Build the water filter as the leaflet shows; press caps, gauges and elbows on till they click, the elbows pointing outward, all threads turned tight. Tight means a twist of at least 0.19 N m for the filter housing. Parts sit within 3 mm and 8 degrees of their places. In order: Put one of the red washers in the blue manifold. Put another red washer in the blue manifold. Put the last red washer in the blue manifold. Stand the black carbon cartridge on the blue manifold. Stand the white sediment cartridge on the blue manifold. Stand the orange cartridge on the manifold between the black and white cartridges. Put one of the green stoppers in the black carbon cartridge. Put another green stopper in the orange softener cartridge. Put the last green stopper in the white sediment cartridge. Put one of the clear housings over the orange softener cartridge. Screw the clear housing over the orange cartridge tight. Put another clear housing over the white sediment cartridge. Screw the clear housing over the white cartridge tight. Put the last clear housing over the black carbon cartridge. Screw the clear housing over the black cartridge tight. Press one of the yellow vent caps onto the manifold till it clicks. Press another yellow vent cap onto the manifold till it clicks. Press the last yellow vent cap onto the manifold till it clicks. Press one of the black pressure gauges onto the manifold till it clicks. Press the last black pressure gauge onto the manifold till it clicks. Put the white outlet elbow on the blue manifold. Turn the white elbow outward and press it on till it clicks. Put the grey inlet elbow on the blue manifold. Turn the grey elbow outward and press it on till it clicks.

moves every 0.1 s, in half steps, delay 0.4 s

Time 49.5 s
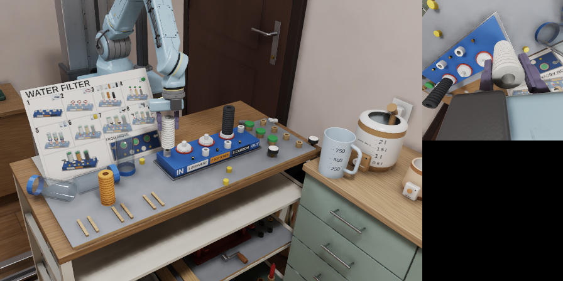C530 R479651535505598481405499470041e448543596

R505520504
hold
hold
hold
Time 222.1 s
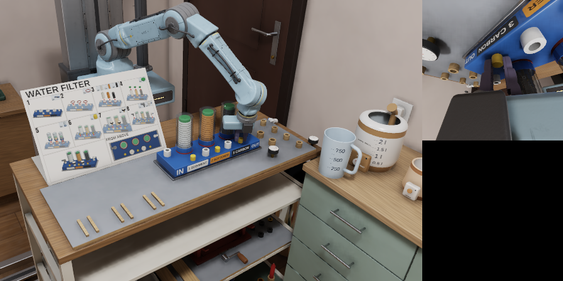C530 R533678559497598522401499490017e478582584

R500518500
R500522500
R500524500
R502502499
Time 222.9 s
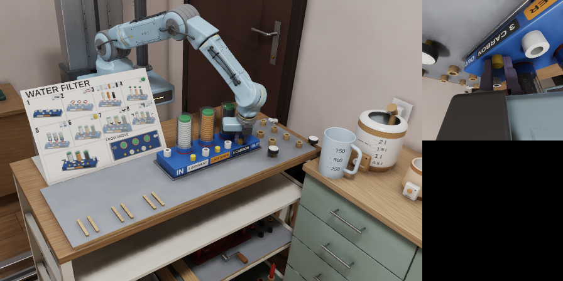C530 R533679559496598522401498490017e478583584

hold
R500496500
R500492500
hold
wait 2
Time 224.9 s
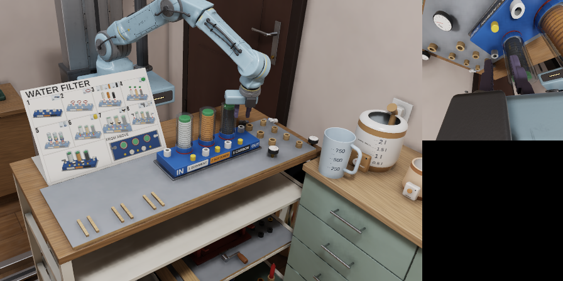C530 R534648559497598521401499490028e472567590

hold
hold
hold
hold
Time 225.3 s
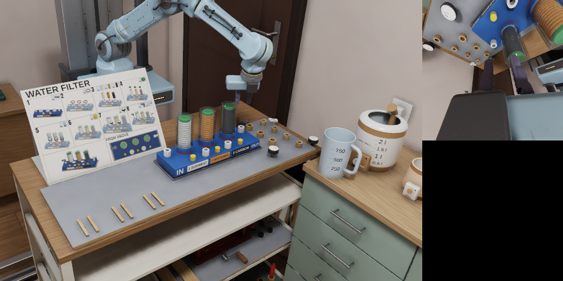C530 R533641559497598521401499490028e471564591

B500506500
B500517500
B500529500
B500540500
B499549500
B499555500
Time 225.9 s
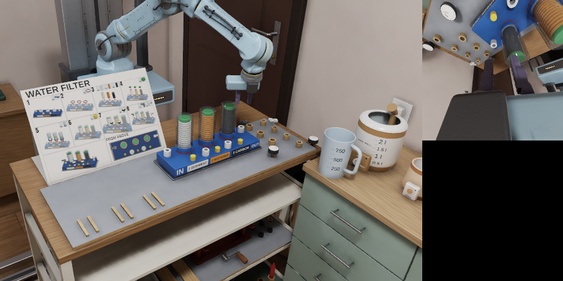C530 R535641560497598521401499490028e473564593

B500559500
B500562500
B499562500
B499559500
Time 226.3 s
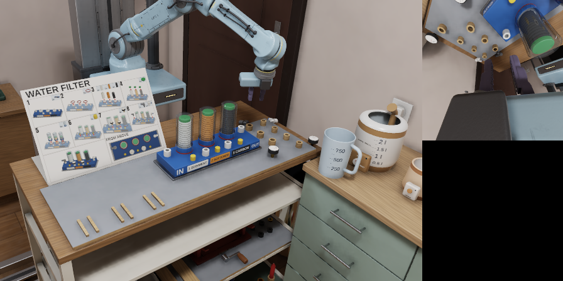C530 R550641571497598521401499490028e489564605

B500554500
B500546500
B500537500
B500527500
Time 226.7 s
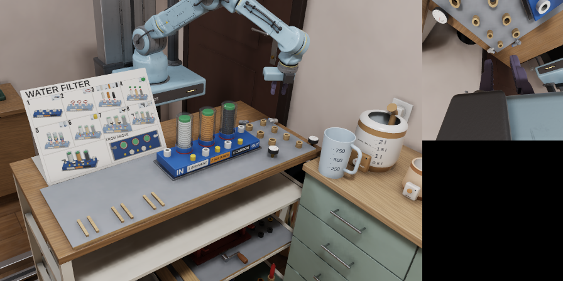C530 R571641587497598521401499490028e511564620

B499515500
hold
hold
hold
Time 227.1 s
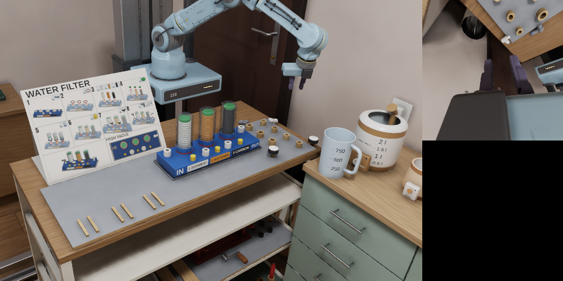C530 R587641598497598521401499490028e525564630

hold
hold
hold
R497512485497504502523
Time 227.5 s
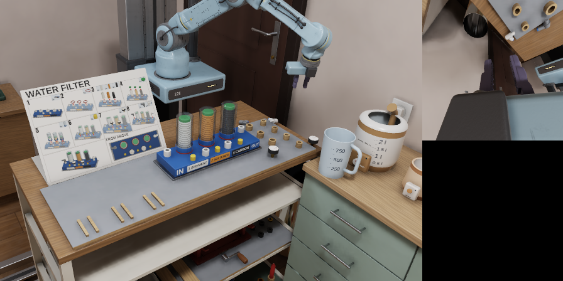C530 R589641599497598521401499490028e526564631

R490526468493510504500
R479542447490520507500
R467550430487528509500
R463556424482536510500
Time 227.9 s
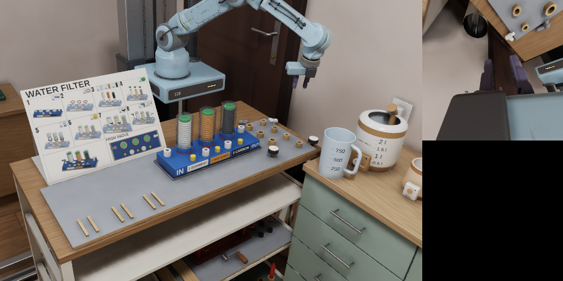C530 R589642599497598521400499490028e526565631

R462558419478540510500
R461556420475542510500
R462554419474542508500
R461556418475542505500
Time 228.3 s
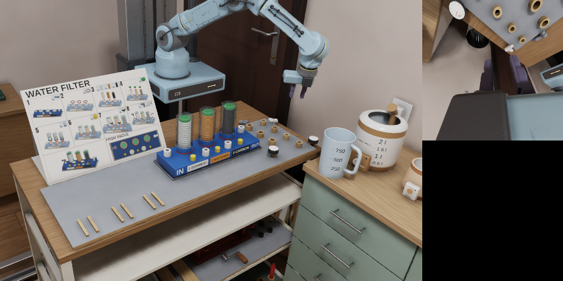C530 R583651586494599513401493508029e528571627

R464554421476540504500
R464552425479534502500
R468546435483526500500
R474534450487518499500
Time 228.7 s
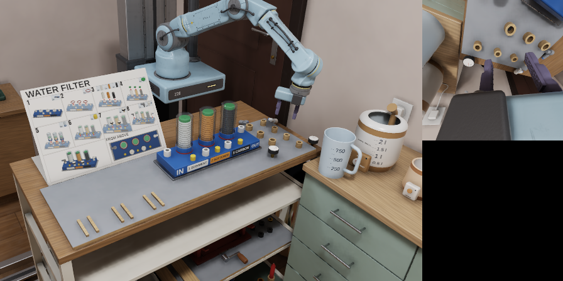C530 R575663569489599498409491540051e530578623

R485522467493510500500
R494512484
hold
hold
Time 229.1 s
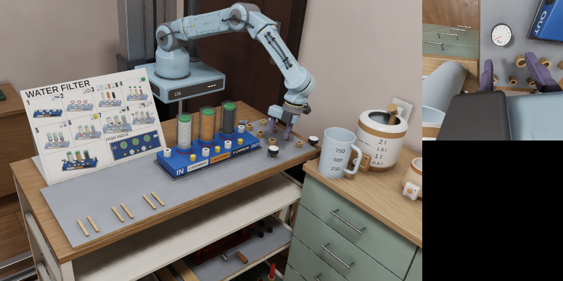C530 R567674553486598486421497561051e531587618

hold
hold
hold
hold
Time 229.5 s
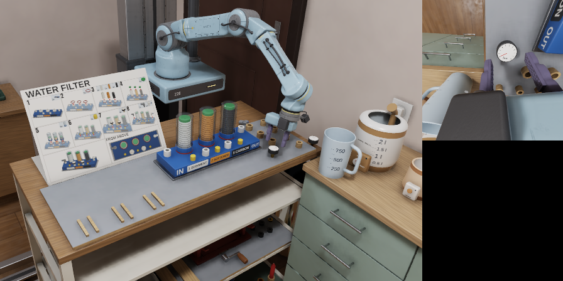C530 R566676550486598485422498563051e531589617

R494520499499502498500
R491538497
R489544498
R491536501500500500460
R494520502500500500460
R497506499500500500460
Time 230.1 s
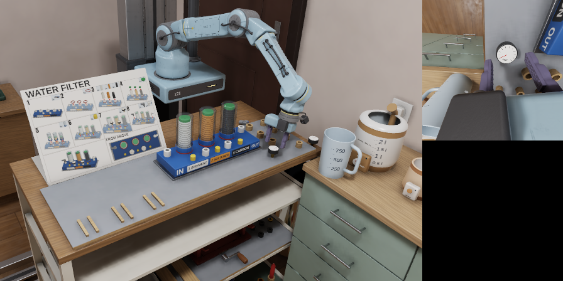C530 R565680550486598484423499564051e531591617

R498500501500500500460
hold
hold
R500496500
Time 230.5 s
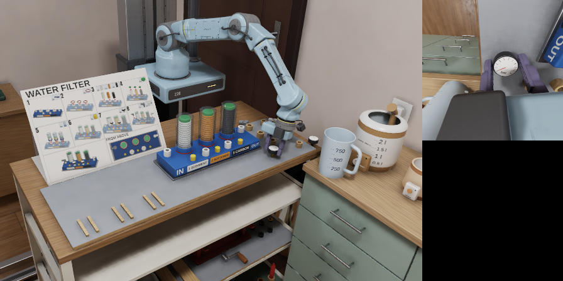C530 R564685550486598485423499564037e531593616

R500474500500502500500
R494450499500504500500
R477428494501518497500
R456422489502534496500
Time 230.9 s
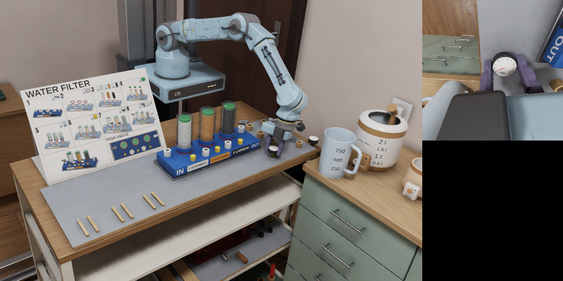C530 R563685550486598484423499564036e531592616

R430430482504548495500
R413450479504556495500
R407466476502562496500
R404474476503566498500
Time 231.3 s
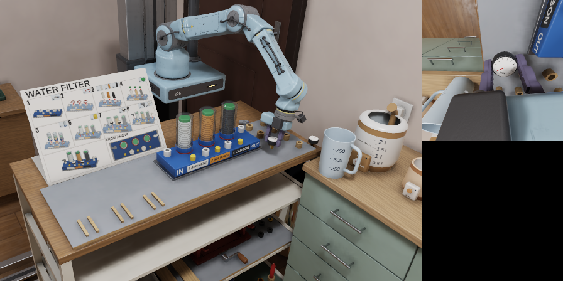C530 R559671549486598487432500574036e527583617

R404480476503568498500
R403482474503568501500e459490475
R404482476504568502500
R404482476502566503500
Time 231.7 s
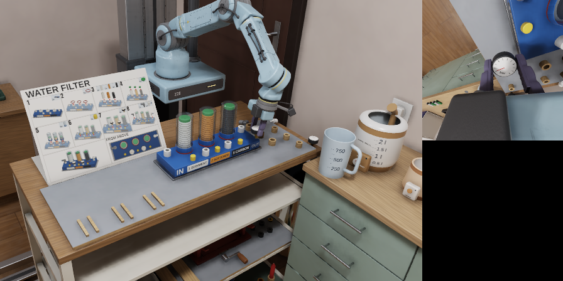C530 R539663544485599495472500596036e519576615

R401488475501564504500
R400498473502560506500
R414520476502550506500
R429538480501540504500
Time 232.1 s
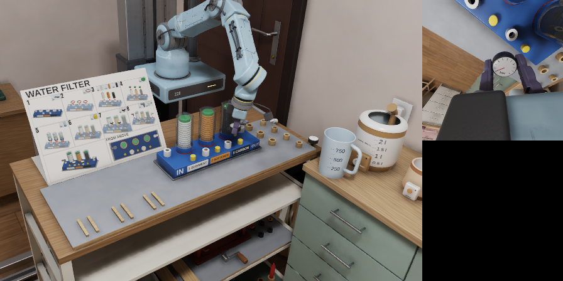C530 R518658539484599505523499597036e511574609

R456544489501526504500
R482540495501514502500
R497522499
R500506500
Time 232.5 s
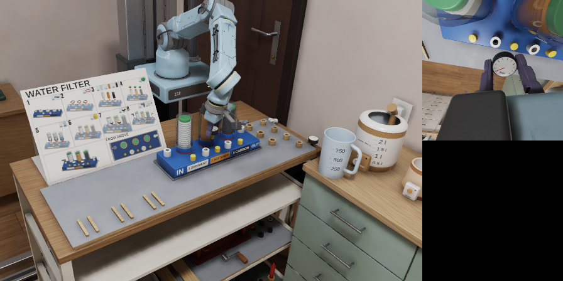C530 R499662534483598513559500581036e505579603

hold
hold
hold
hold
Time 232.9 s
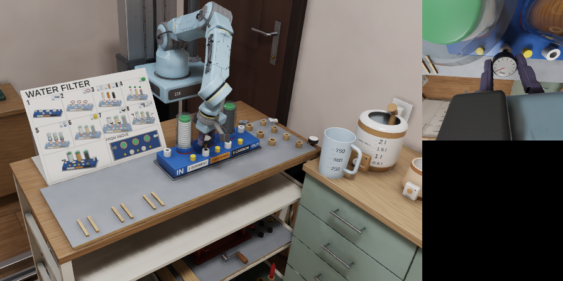C530 R497667533483598514564500577036e504583600

hold
R501502502
R503506505
R504508507
R503508508499500498500
R502508506
R502510503
R502512499
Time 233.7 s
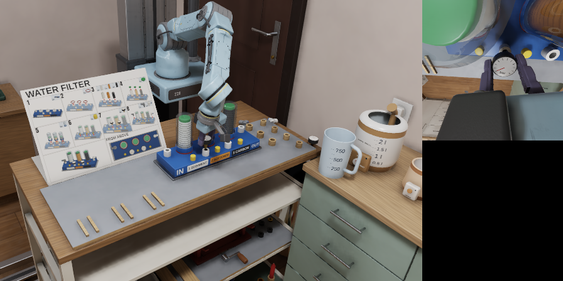C530 R497668534483598514564500577036e505583601

R500510500
R500510500
R500510500
R500510500
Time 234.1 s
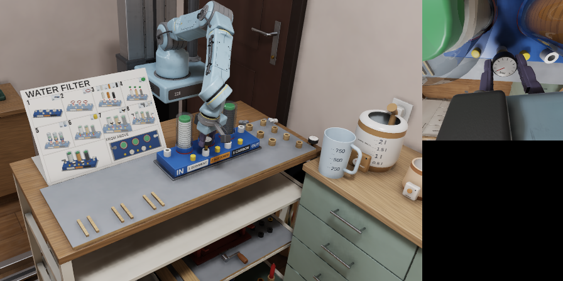C530 R498670535484598514564500577036e505583601

R500510500
R500510500
R500510500
R502510499
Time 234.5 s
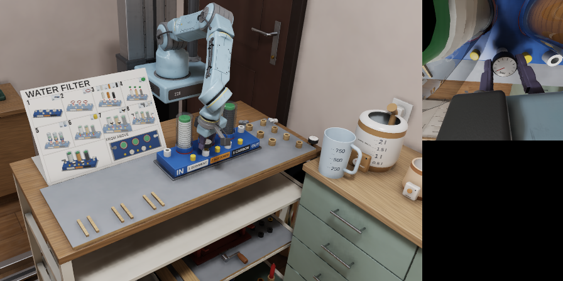C530 R497672535484598514564500577036e505585600

R502514499
R500518500
R500522500
R500524500
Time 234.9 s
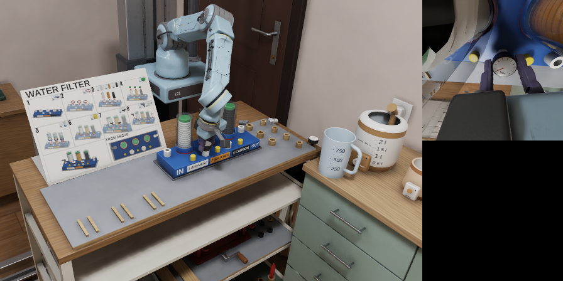C530 R497674535484598514564499577036e505586600

R502502499
hold
hold
hold
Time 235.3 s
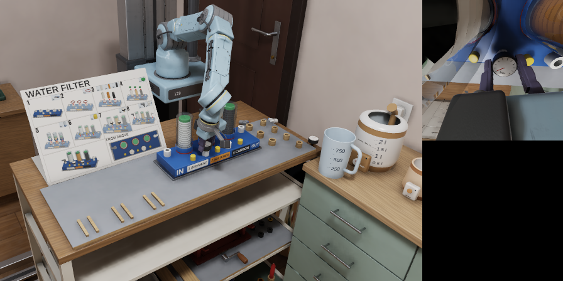C530 R497674535484598514563499577036e505586600

hold
hold
R502498499
R502494499
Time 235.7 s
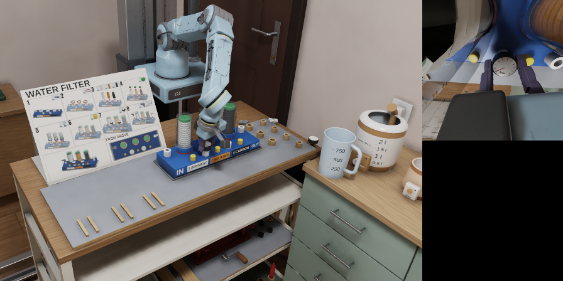C530 R497674535484598514564499577036e505586600

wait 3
R502498499498502501511
R501500497
R499500498
R498496497
R498472497
R505448497500496500504
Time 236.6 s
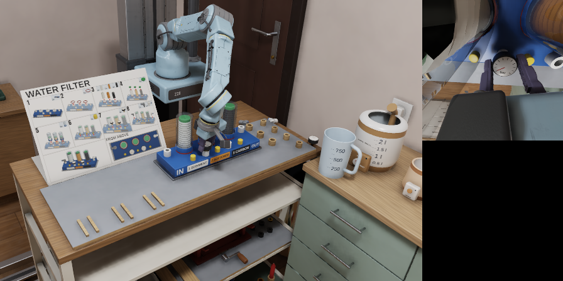C530 R497674535484598513564500577047e506586600

R526430507499486498500
R548426518498474494500
R576446533497462492500
R596472542496452493500
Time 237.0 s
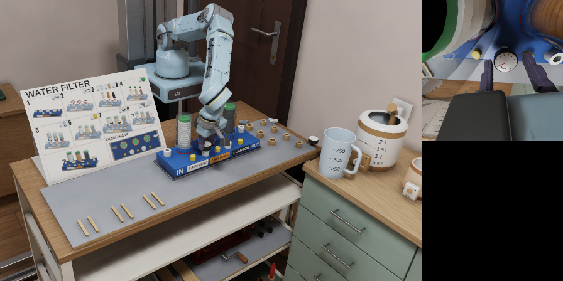C530 R498668534484598513563500578051e505583601

R605496545494446494500
R601506546494444494500
R598508545494442494500
R598508542492440496500
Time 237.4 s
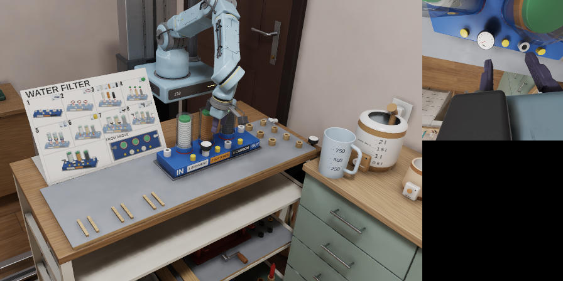C530 R513657540486599507540499592051e510572610

R598510542491436497500
R597510543490436499500
R594508543489436502500
R594508543489436502500
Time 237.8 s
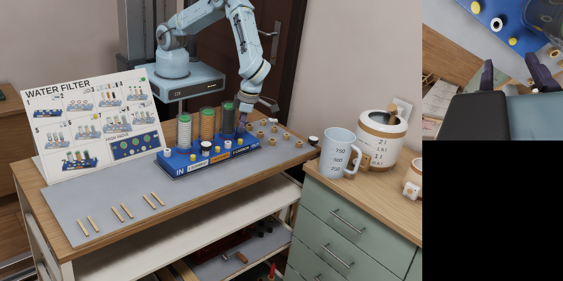C530 R535658550489599496496504600051e518567620

R594508543489436505500
R597510543487434506500
R597510543487438509500e533512528
R597508543486440512500
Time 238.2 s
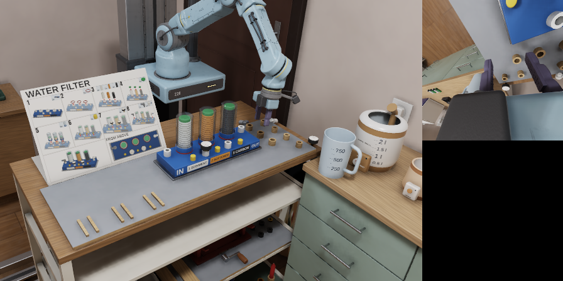C530 R556660559494599484450511586051e524566627

R600508544486440512500
R598512545486444512500
R597518543486448512500
R597528543486450514500
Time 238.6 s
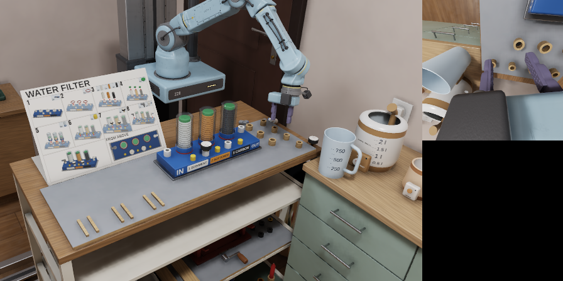C530 R577662568498596473415512551051e532569634

R583546538487458513500
R565560529490466509500
R538558518493476507500
R516542506495486503500
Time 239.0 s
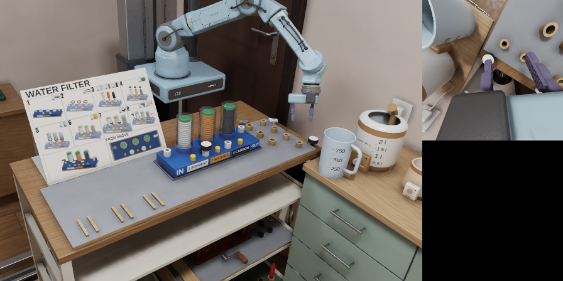C530 R598666578501593463401506511051e543578641

R504522502
R500508500500498500500
hold
hold
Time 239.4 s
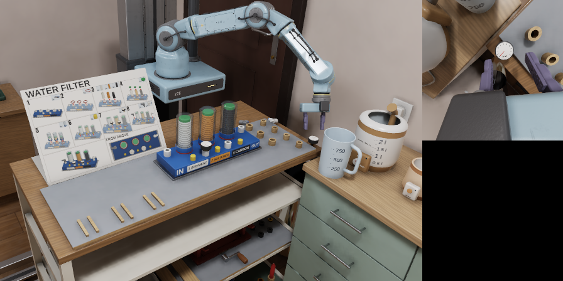C530 R608678582503591458400500491051e549589644

hold
hold
hold
R499520488
R499540481498498501500
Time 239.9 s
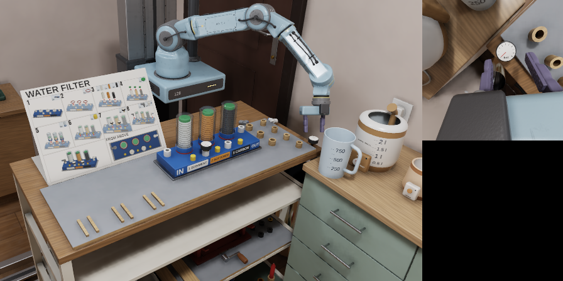C530 R608679582504591458400500491051e549589644

R495546482
R495536489500500500460
R497520495500500500460
R499508498500500500460
R498500501500500500460
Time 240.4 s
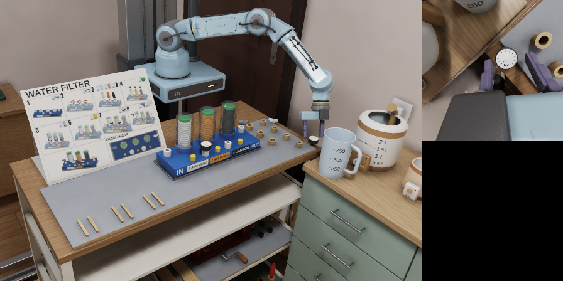C530 R607686579503590458401499490051e550595642

R500500500500500500490
R500500500500500500490
R500494500500500500490
R499474498
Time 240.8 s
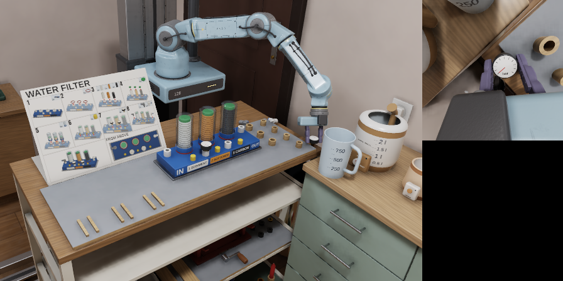C530 R607688579503591458401499490036e550597641

R493452497502504499500
R465442487505518497500
R436444476511534495500
R414458469514548493500
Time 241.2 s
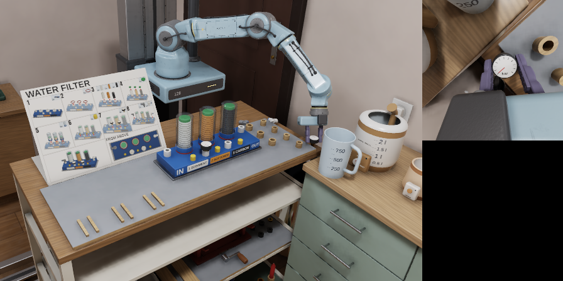C530 R607686578504591458401499490036e550595641

R407474466516556492500
R403482464516560494500
R406484464514562495500
R408486468513566498500
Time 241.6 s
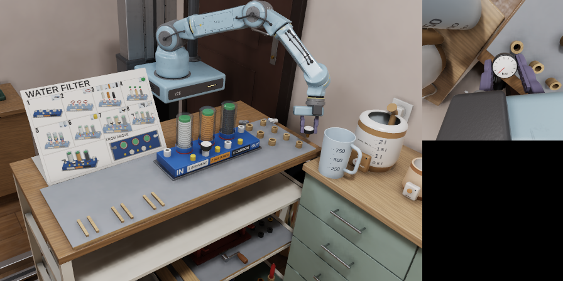C530 R595675574498593464401503513036e544583638

R411484468512568499500
R413484467509570503500e473496467
R414484469508570504500
R414486469507570507500
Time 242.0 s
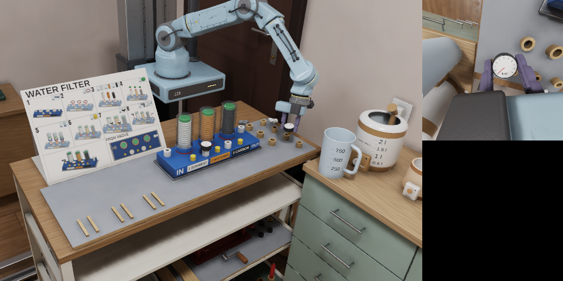C530 R574671567488596477418503558036e537577632

R414484469504568509500
R410484467501566512500
R408484468502564513500
R407482466500562514500
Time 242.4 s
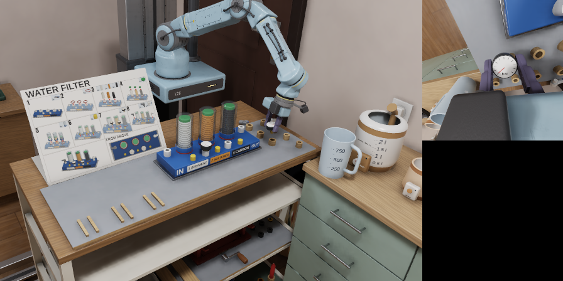C530 R555667560476597493460497591036e531577625

R406484464498558516500
R407494466497550517500
R418508468498540516500
R447520478498526511500
